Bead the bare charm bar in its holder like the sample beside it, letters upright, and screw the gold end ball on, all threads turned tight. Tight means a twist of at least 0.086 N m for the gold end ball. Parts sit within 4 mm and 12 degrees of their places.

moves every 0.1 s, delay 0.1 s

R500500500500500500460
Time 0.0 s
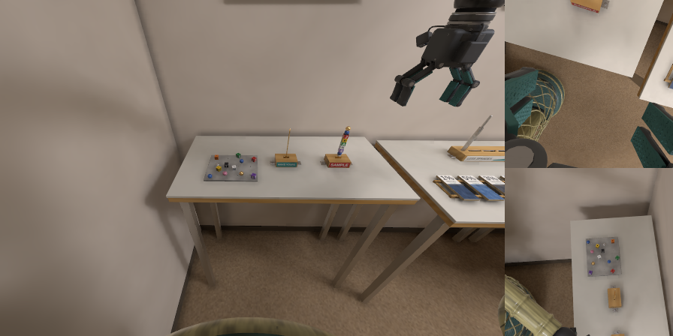C538 R607540367500600500600500498112e531458277

R491500503500501500460e501498495
R476499507500503500460e499497490
R462499511500505500460e496496487
R452499515500506500460e493497488
R448501516500507500472e493498489
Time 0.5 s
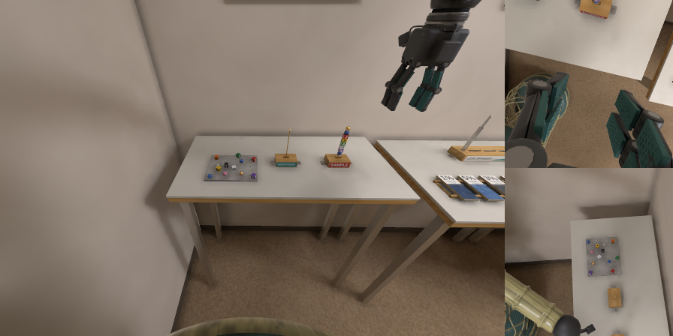C538 R593540372501600500600499491047e530457272

R447504516500507500500e496498491
R448507516500507500500e497499495
R448510516500507501500e503498497
R449515516500507501500e508498499
R451519516501507501500e509499503
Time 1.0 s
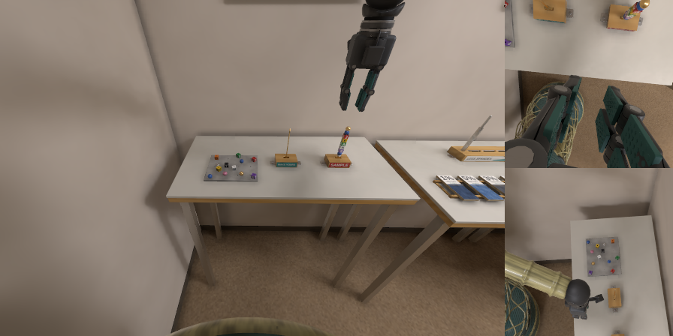C538 R567544380501600500598499479030e528457270

R452523515500507501500e512500507
R452525515500507501500e517500510
R453525515501507501500e512502513
R453526515501507501500e506504517
R453526514500507501500e505506520
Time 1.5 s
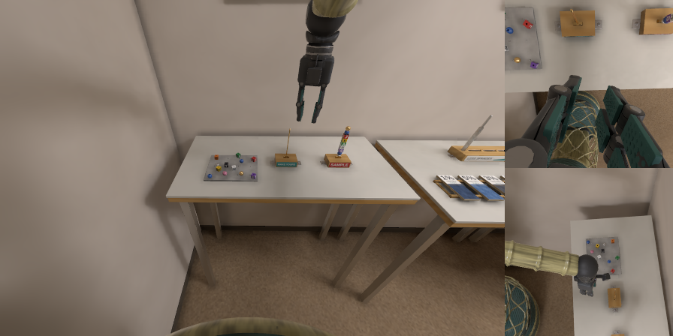C538 R539558389501600500594499465030e532458276

R453526515500507501500e510507523
R454526515500507501500e507509524
R455526515501506501500e502511526
R453526514500506500500e500513527
R453526515500507500500e497515528
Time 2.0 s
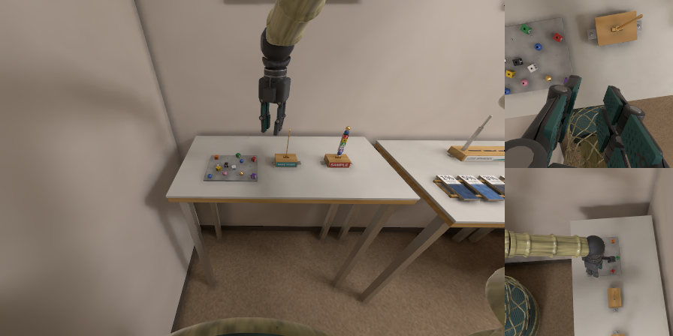C538 R516571396501600500589499455030e534462287

R454526515500507501500e496516529
R454526515501507501500e497518530
R454526515501507501500e494520530
R453527515500507501500e492523531
R453527515500507501500e492525532
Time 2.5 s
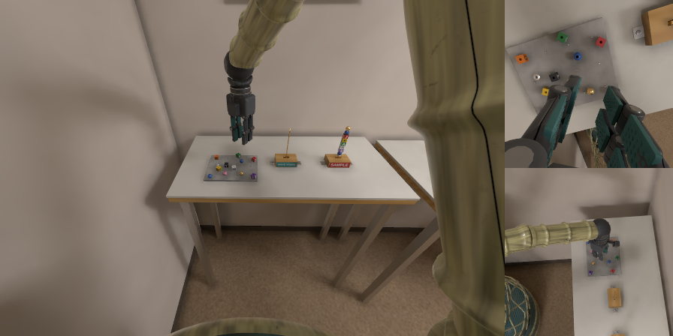C538 R488586405500600500582499442030e529474306

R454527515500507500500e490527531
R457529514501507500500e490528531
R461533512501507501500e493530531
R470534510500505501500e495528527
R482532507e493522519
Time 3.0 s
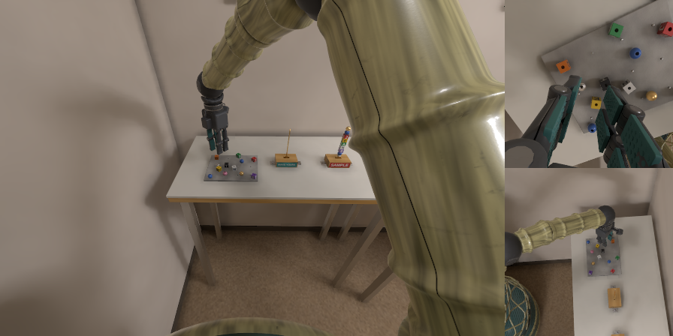C538 R467601411500600500575499433030e525486319

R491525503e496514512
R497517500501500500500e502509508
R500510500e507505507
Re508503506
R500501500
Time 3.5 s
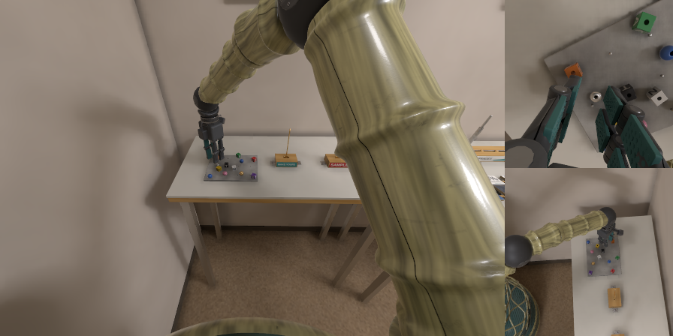C538 R463611412500600500574500433030e525494327

hold
hold
R502500501
R508499505
R515498509
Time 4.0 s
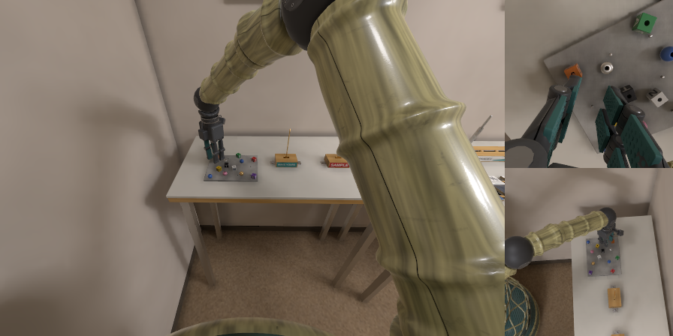C538 R464611413500600500574500433030e525495327

R518497511
R516498509
R511498507
R507498504
R504499502
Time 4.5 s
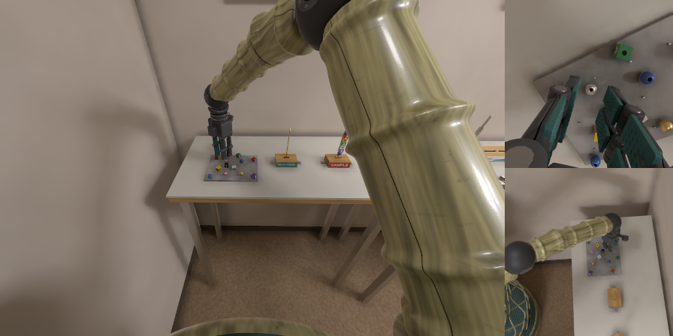C538 R472610418500600500574500433030e531495329

hold
hold
hold
R500506500500500500487e503504503
R500512500
R500516500
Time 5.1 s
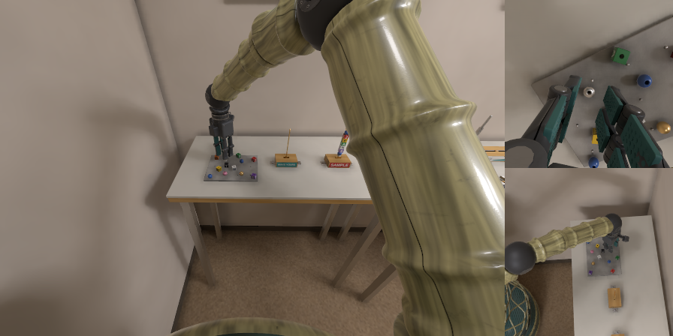C538 R473611418500600500574500433019e531496331

R500515500
R500511500
R500507500
R500503500
hold
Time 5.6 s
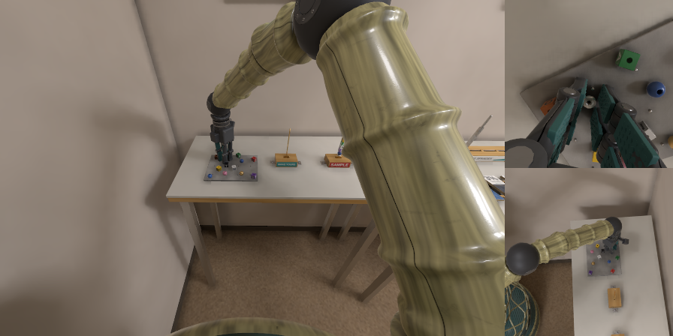C538 R473617418500600500574500433017e530498332

hold
R500502500500500500491
hold
hold
hold
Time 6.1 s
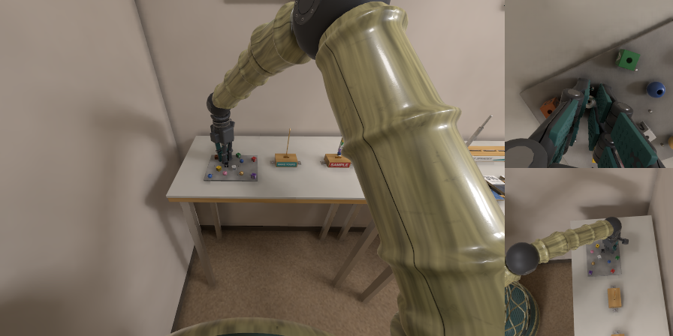C538 R473617418500600500574500433011e530498332

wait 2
R500488499
R502473500500498500500
R510461500500494500500
R520458500500490500500e527482492
R531460502500487501500e536483493
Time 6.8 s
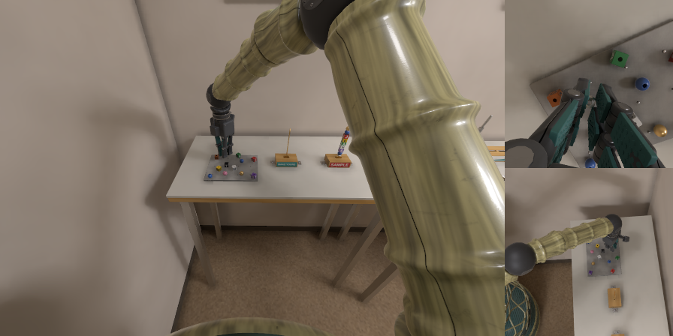C538 R474608418501600500577500436011e533494329

R538465503499486500500e538485493
R540468502499487500500
R540468502500487500500
R541468502500486500500
R540467502500487500500
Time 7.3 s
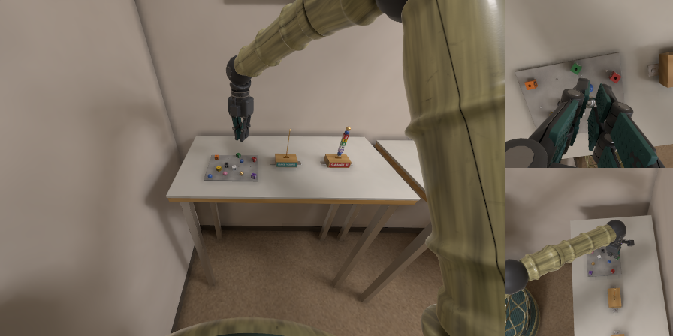C538 R496587419500600500591500459011e557484323

R540469503500487499500e535493491
R541470503500487499500
R543472503500487500500
R545475502500487500500
R545483502500487499500e534501493
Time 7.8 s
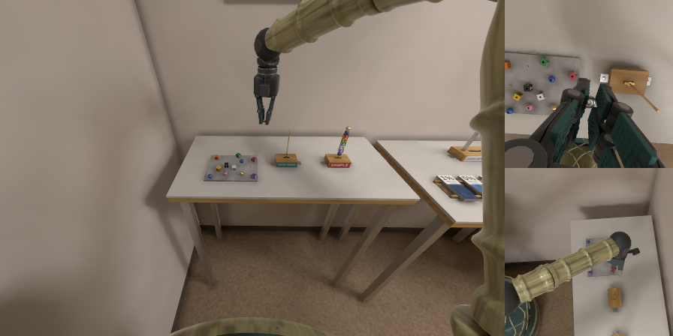C538 R516572421499600500598501480011e572481319

R543492503500489499500e533504496
R536503503499491500500
R526509502500494500500
R513511500
R504508500
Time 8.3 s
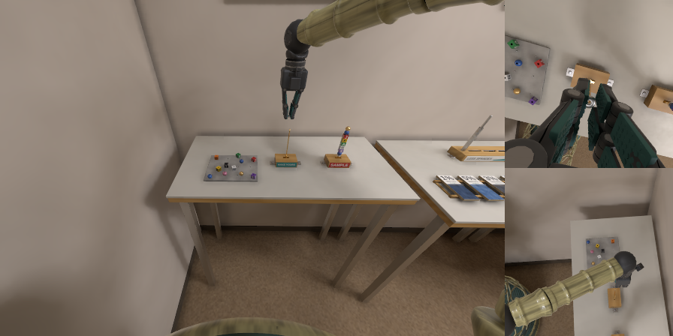C538 R537570422499600500600501499011e588483317

R501505500
hold
hold
hold
R499500500
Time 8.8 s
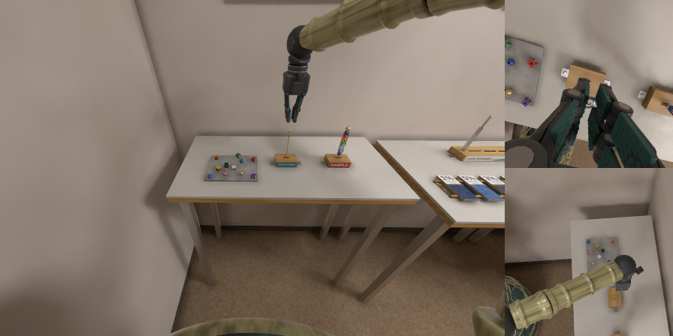C538 R538572422500600500600500499011e589483317

hold
hold
R500501498
R499502496
R499503495
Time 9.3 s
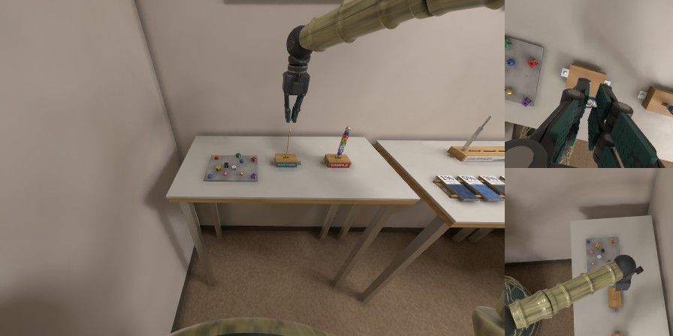C538 R538573422500600500600500499011e589483317

R499504495
R499504495
R499503495
R500503495
R500503495
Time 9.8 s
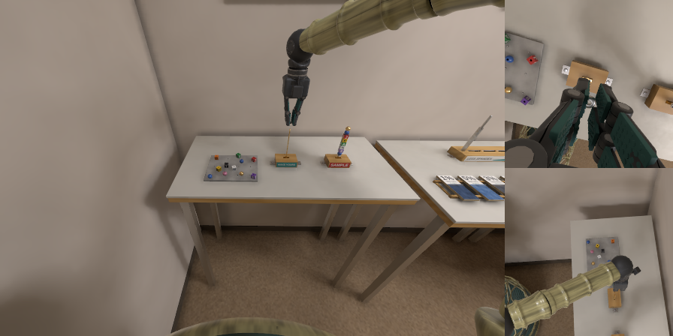C538 R538575419500600501600500499011e590482315

R499504496
R499503496
R499503495
R499503495
R499504496
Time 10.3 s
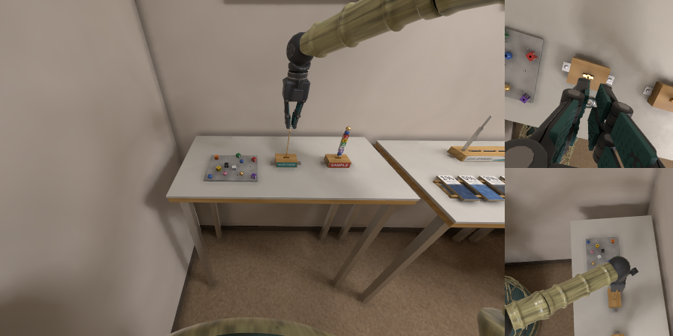C538 R538576417500600500600500499011e590482315

R499505498
R500505499
R500504500
R500503500
hold
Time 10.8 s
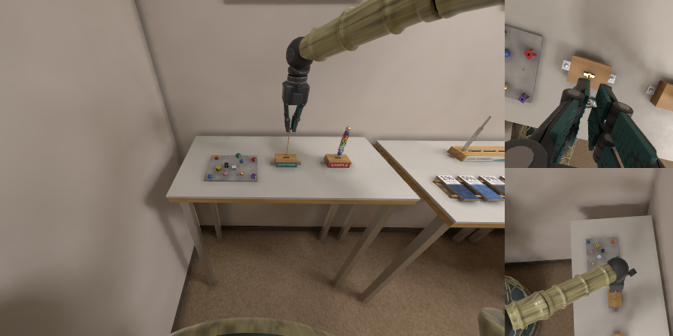C538 R538579416500600500600500499011e590482315

hold
hold
R500511500e502505504
R499523500e502508508
R500533500e500510511
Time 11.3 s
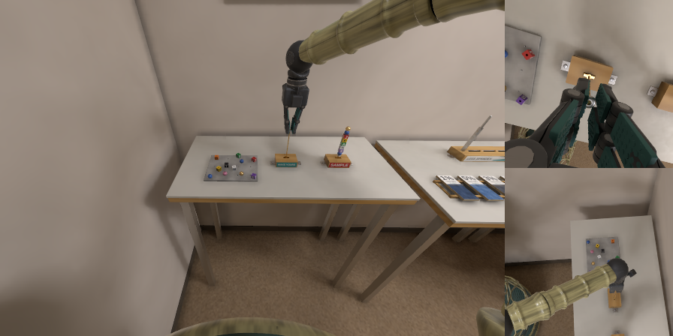C538 R538582416500600500600500499011e591482316

R500535500e499510512
R499533499e499510511
R499529499e499509510
R500520500
R500512500
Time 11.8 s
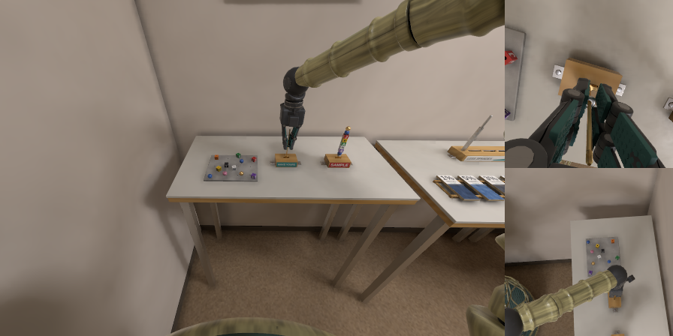C538 R538600416500600500600500499011e590488321

R500505499
R500502499
R500500500
hold
hold
hold
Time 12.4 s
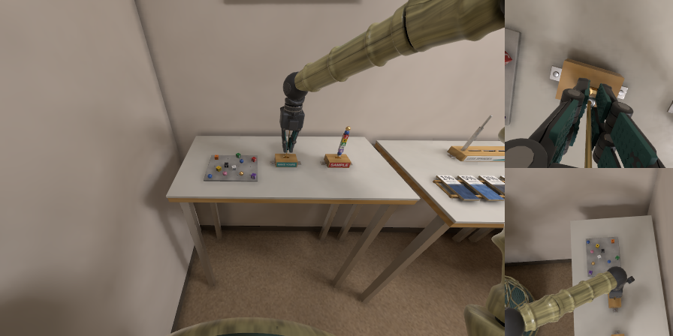C538 R538602416500600500600500499011e590489322

R500499500500500500519
hold
hold
hold
hold
hold
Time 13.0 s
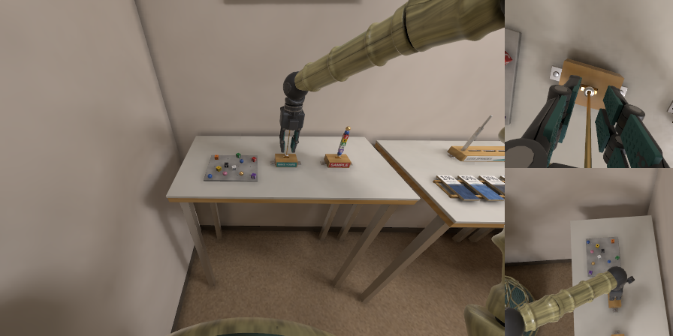C538 R538602416500600500600500499030e590489322

R499487499
R499472499
R499458499
R499452500e502488486
R496451500e500489487
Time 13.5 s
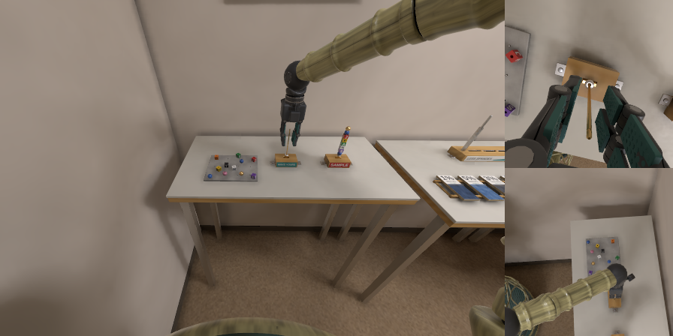C538 R538591416500600501600500499030e590485318

R489456500e493490490
R472474499e482493499
R456495498e473497508
R452513499e469502513
R454522499e469506515
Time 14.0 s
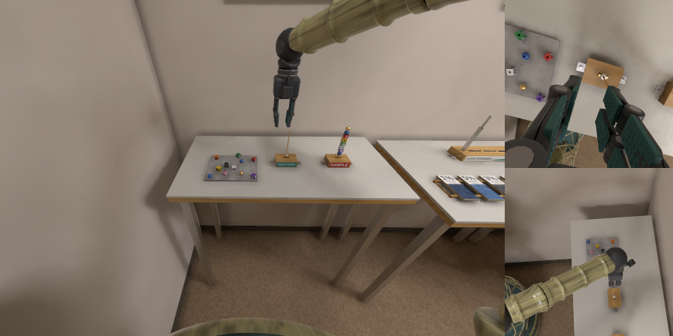C538 R524575415500600500600500499030e581481317

R458529498e471509516
R460532498500500500500e473511517
R462534499
R463535499
R467535499
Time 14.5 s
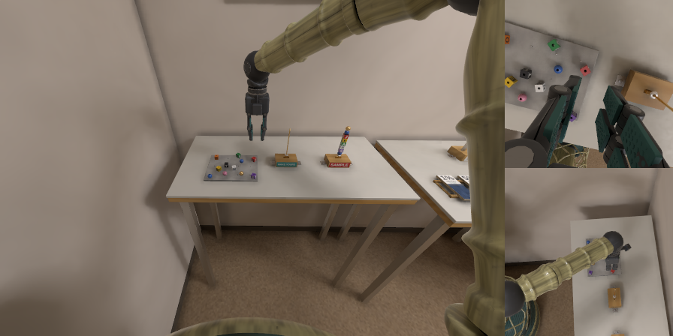C538 R502591415501600500600499499030e565486325

R471534499
R480531499
R488526499
R495519499
R498512500e502506506
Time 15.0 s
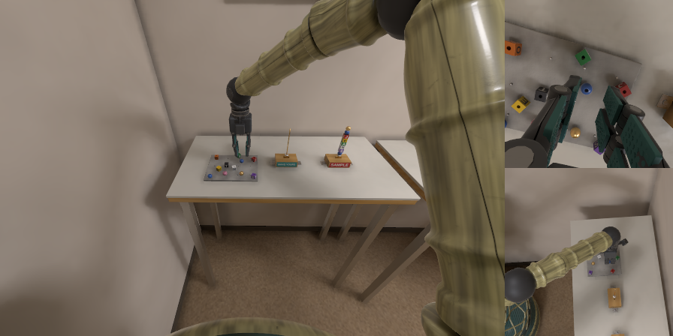C538 R491608414501600500600499499030e556492331

R499506500e503504504
Re502502501
hold
hold
hold
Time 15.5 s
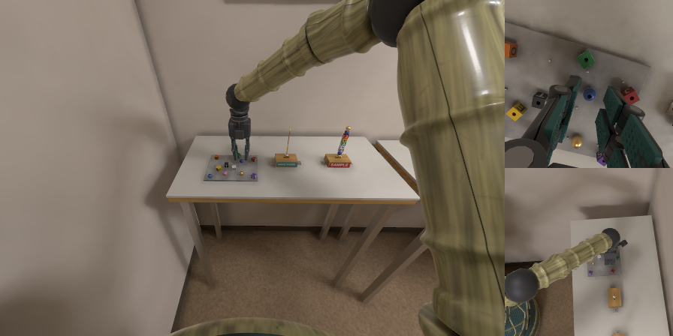C538 R490610414500600500600500499030e557494332

hold
R501507499
R501514499
R500515500
R500511500
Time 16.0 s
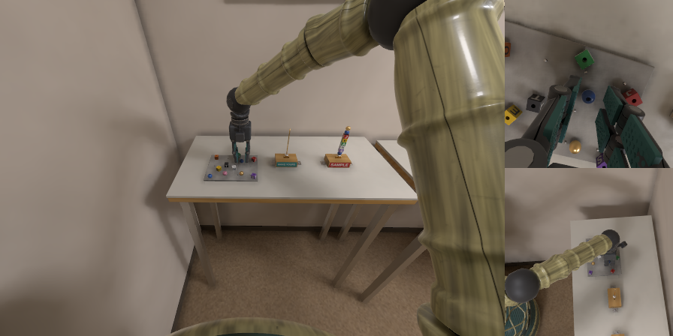C538 R491614414500600500600500499030e556495333

R500505499
hold
hold
R500500500500500500479
hold
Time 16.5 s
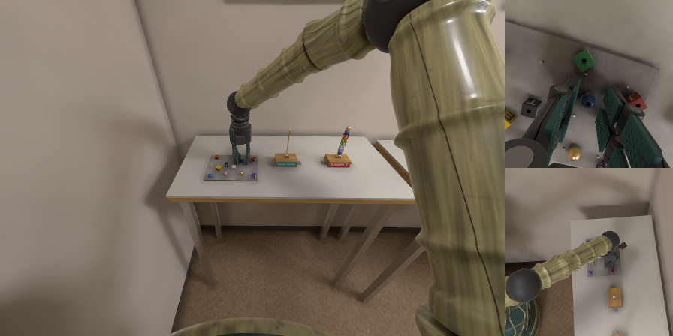C538 R491616414500600500600500499030e556496334

hold
hold
hold
hold
hold
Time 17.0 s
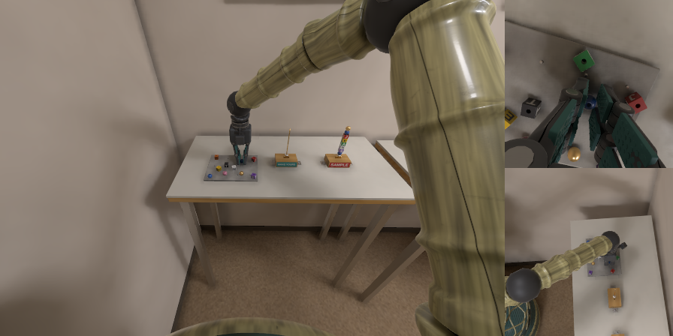C538 R491616414500600500600500499014e556496334

hold
R500484500
R502468500
R510456500
R520454501e521483485
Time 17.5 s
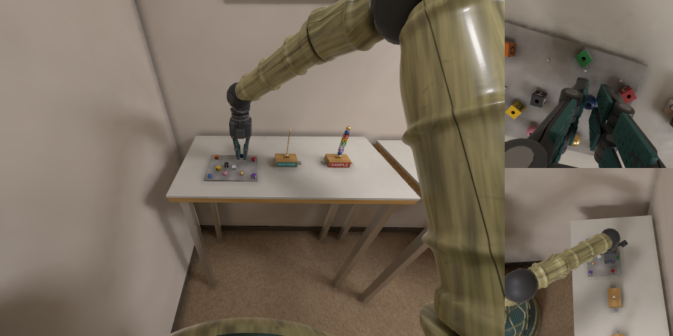C538 R492607414500600500600500499014e557493331

R529454503
R535457503
R537459503
R537459503
R540461503e529491485
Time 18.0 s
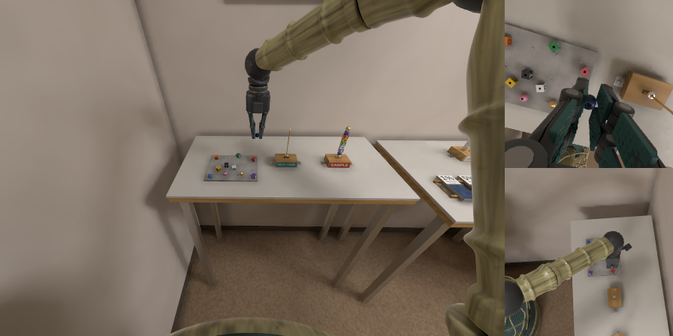C538 R511581416500600500600500499014e573482320

R542464503
R545474504
R546484504
R541497503e525503494
R531506503e520505498
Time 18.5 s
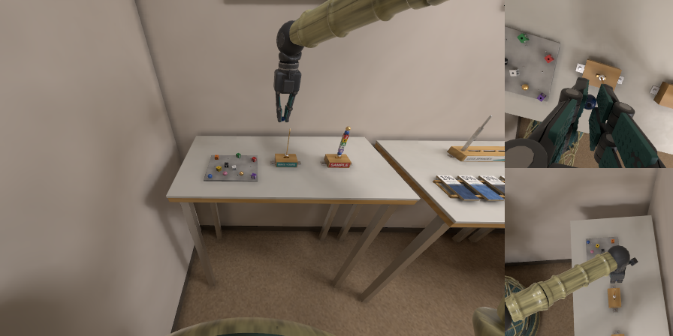C538 R534569418500600500600500499014e588481314

R518511502
R506511501
R500507499
hold
R500500500
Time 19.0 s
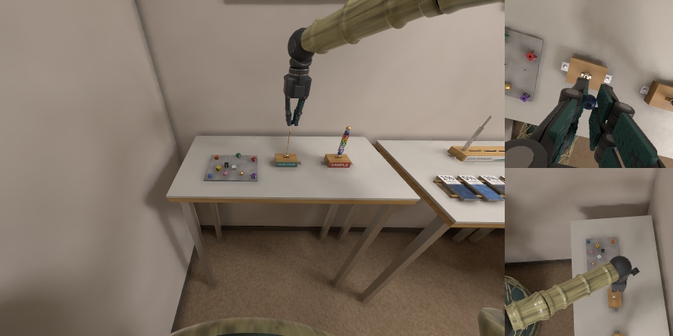C538 R539574418500600500600500499014e591482315

hold
hold
hold
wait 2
R499501499
R498502497
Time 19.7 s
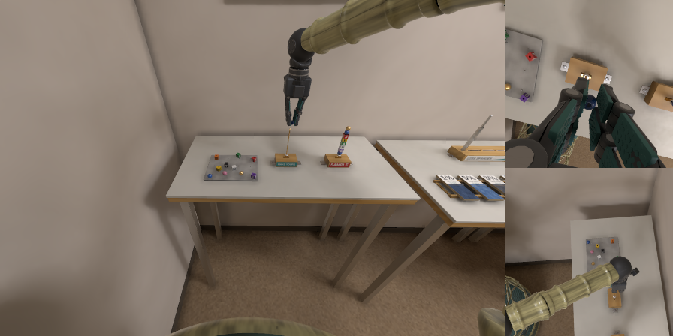C538 R539574418500600500600500499014e591482315

R498503496
R498503496
R497503496
R498504497
R499504498
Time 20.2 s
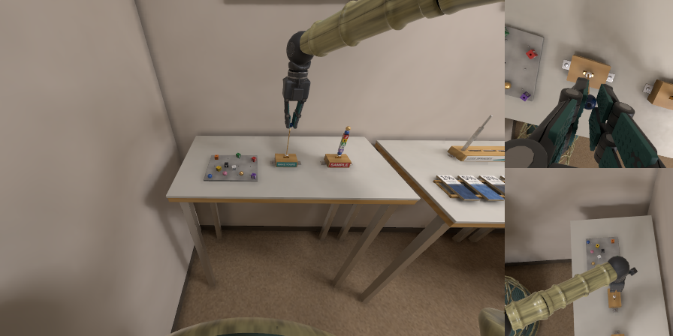C538 R538576416500600500600500499014e591481314

R499504499
R499504500
R500503500
hold
hold
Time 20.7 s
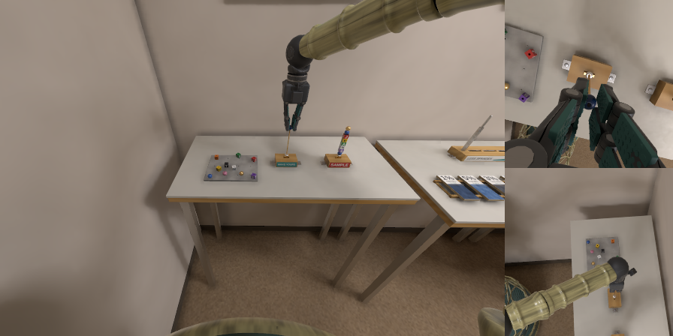C538 R538578416500600500600500499014e591482315

hold
R499500500
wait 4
R499511500
R499524500
R500534500e502510511
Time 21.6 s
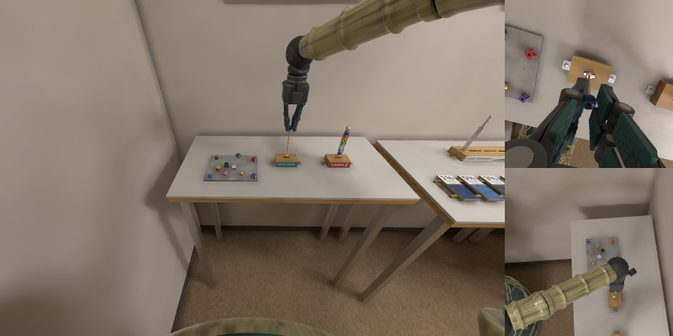C538 R538581416500600500600500499014e590483316

R500538500e503512512
R500535500
R500530499
R499521499
R499513500
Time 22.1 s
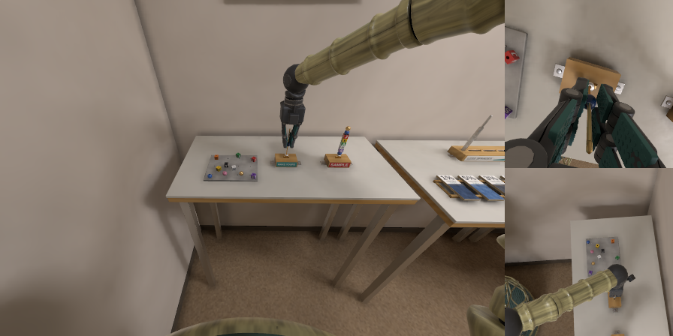C538 R538598416500600500600500499014e590487321

R500506500
R500502500
hold
hold
R500500500500500500516
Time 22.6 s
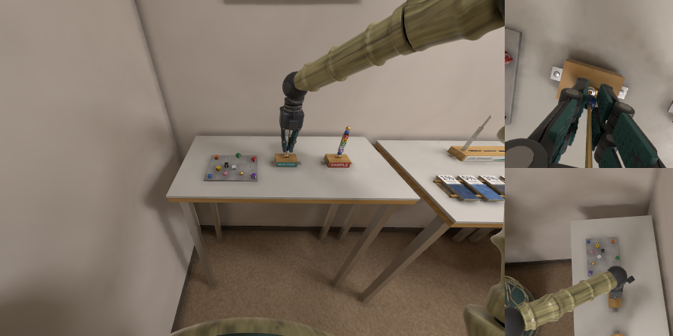C538 R538602416500600500600500499014e590489322

hold
hold
hold
hold
hold
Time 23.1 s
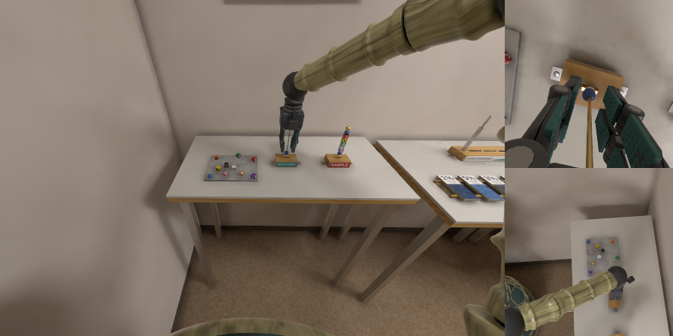C538 R538602416500600500600500499030e590489322

R500484499
R500468499e504491489
R499454499e504488486
R498449499e501486484
R492451495500504500500e494482483
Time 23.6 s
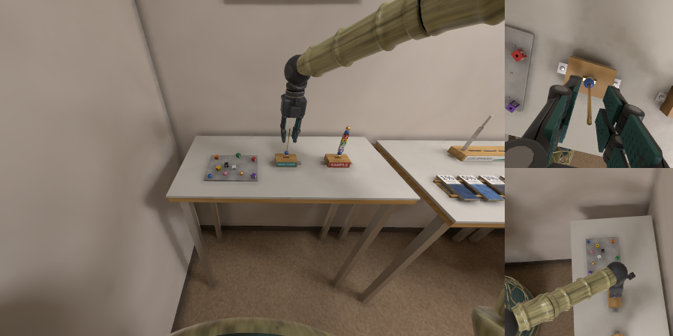C538 R538587416500600500600500499030e591485318

R483460488500508500500e488481483
R470481478500510500500e481482485
R462504471499511500500e476485489
R460522471499511500500e473489494
R463532473500511500500e472493498
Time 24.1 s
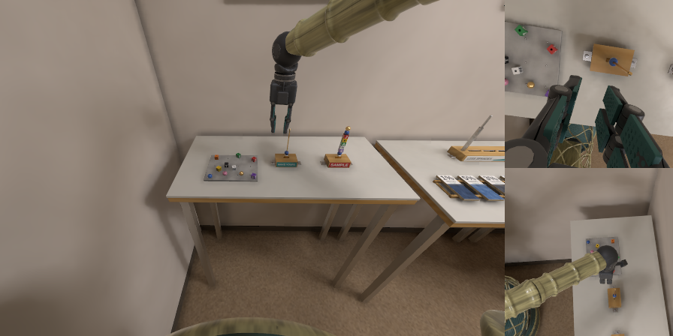C538 R524576406500600500598500483030e584476310

R467537475500511500500e472496502
R470539477500511500500e472498504
R472540479500510500500
R475540481499510500500
R481535486499509501500
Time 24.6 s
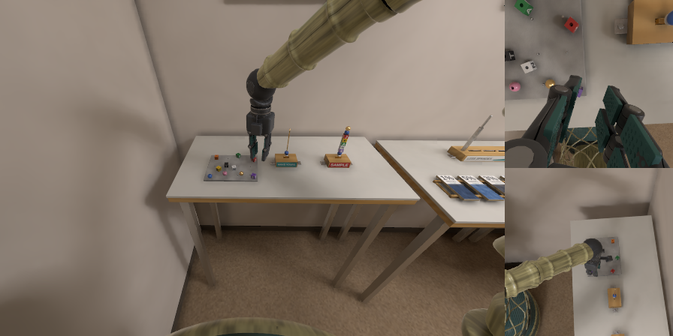C538 R506599392501600500592499462030e564474311

R488531491500507501500
R495522495
R498514498
R500507500
hold
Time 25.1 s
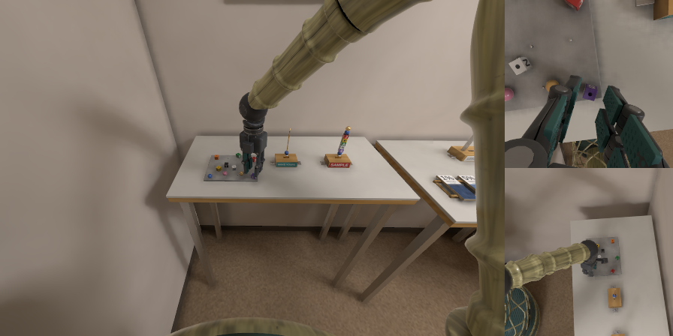C538 R503610390500600500590500456030e558476314

R500500500
hold
hold
R500507500500501500500e501503504
R501514500500502500500e499506507
R501514501
